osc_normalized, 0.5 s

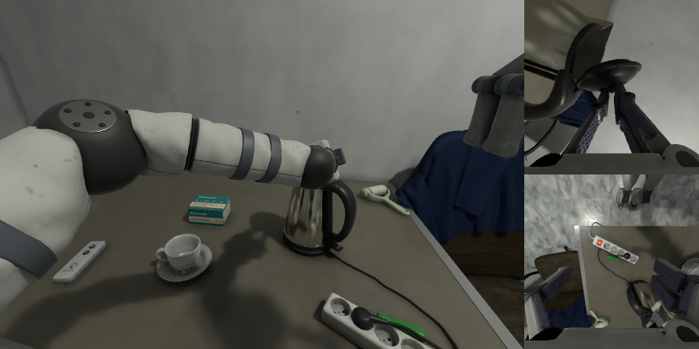R 355 -196 1152, 0 0 -100, 0 100 0, 120. L 683 -27 1030, 96 -17 -24, 29 39 87, 8. Camera 138 20 1203, 90 20 -38, 22 -98 0

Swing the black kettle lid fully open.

[0.000, 0.000, 0.000, 0.000, 0.000, 0.000, -1.00, -0.070, -0.098, 0.008, 0.456, -0.341, 0.001, 0.91]
